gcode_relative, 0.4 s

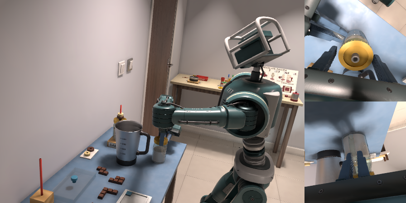R 403 9 73, 10 76 -64, -99 12 0, 11. L 410 59 123, 1 1 -100, -34 94 1, 80. Base. Camera 108 1249 745, 28 -90 -33, -94 -33 10

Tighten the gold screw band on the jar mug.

T1 G91 G1 X0.0 Y0.0 Z0.0 A0.0 B0.0 C0.0 S0.4
T2 G91 G1 X0.0 Y-0.1 Z-0.1 A-0.5 B-0.4 C43.9 S79.8
